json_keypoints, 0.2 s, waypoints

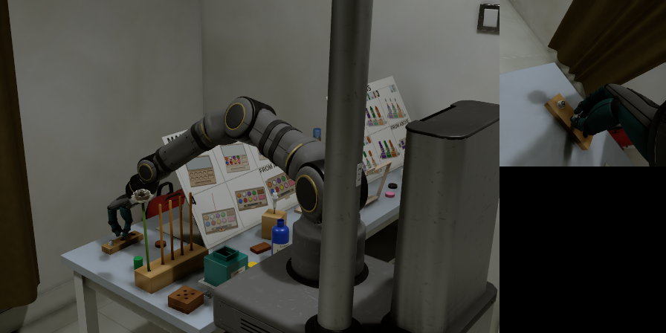R 678 -9 37, 0 1 -100, 99 16 0, 6, tips 13 29 104, 18 47 105, 4 48 105. Base. Camera -504 876 739, 61 -71 -34, -76 -65 0
{"arm": {"points": [678.0, -10.0, 157.0, 665.3, -11.1, 37.0, 690.7, -6.8, 37.0], "thumb": [12.9, 28.7, 103.8], "index": [18.0, 46.6, 104.5], "middle": [3.5, 47.6, 104.6]}, "base": [0.0, 0.0, 0.000]}

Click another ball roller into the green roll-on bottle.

{"arm": {"points": [655.7, -30.4, 200.3, 643.0, -10.8, 82.2, 662.8, -8.2, 82.2], "thumb": [13.2, 33.5, 102.6], "index": [17.7, 43.4, 103.4], "middle": [3.7, 46.0, 103.3]}, "base": [0.0, 0.1, 0.000]}
